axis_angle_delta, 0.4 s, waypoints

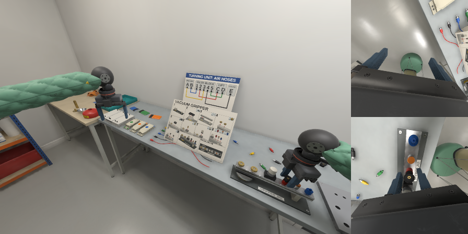R 366 -534 96, 0 0 -100, -93 38 0, 38. L 743 217 259, 0 0 -100, 0 -100 0, 110. Base. Camera 148 -17 572, 86 -14 -50, -16 -99 0

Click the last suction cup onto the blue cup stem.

right position: 0.1 -0.5 2.5
left position: 0.0 0.0 0.0; rotation: -0.70 -0.72 0.00 0.1
base: 0.0 0.0 0.0
